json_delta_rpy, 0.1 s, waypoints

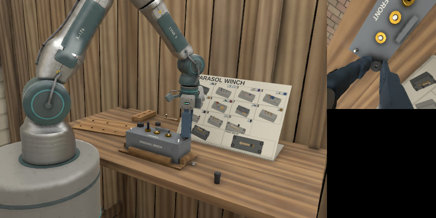R 472 -168 97, 0 0 -100, 84 55 0, 26. Base. Camera -322 -802 465, 70 66 -27, 70 -72 4

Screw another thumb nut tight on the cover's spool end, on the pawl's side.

{"arm": {"position": {"x": 2.5, "y": -6.5, "z": -2.3}, "rotation": {"roll": 0.2, "pitch": -0.4, "yaw": -29.0}, "grip": 0.23}}
